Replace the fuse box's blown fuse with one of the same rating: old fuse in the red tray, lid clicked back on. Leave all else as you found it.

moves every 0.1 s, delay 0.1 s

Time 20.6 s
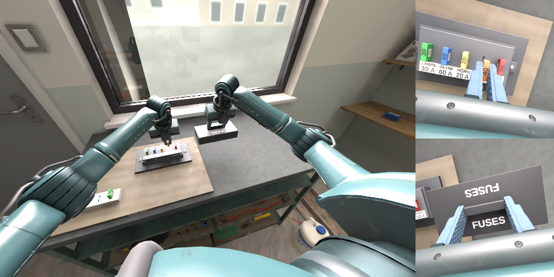C539 R509588377490593535596500529059e574566322 L455604368491595531596500528008e430562283

L499507501
hold
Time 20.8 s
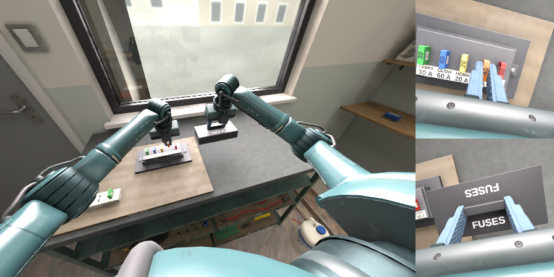C539 R509588377490593535596500529059e574566322 L455605369491595531596500528008e430563283

hold
hold
L499502500
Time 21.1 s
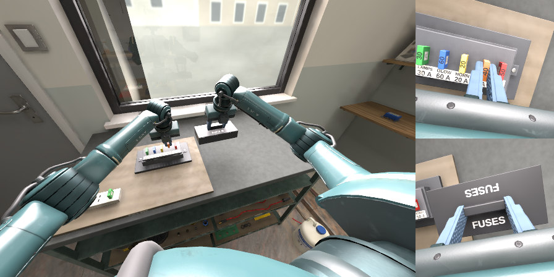C539 R509588377490593535596500529059e574566322 L455605369491595531596500528008e430563283

L499503500
L499505500
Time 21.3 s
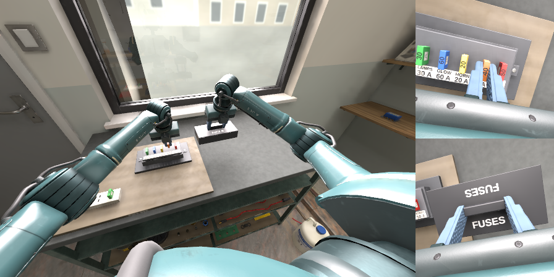C539 R509588377490593535596500529059e574566322 L455606369491595531596500528008e430563283

L499506500
L500506500
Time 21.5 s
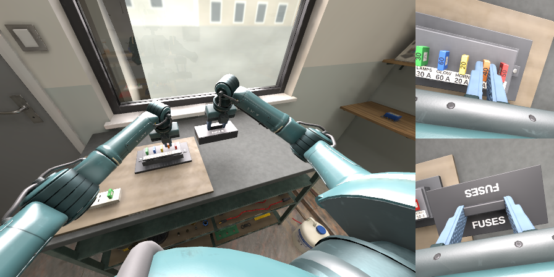C539 R509588377490593535596500529059e574566322 L455607369491595531596500528008e430564283

L500505500
hold
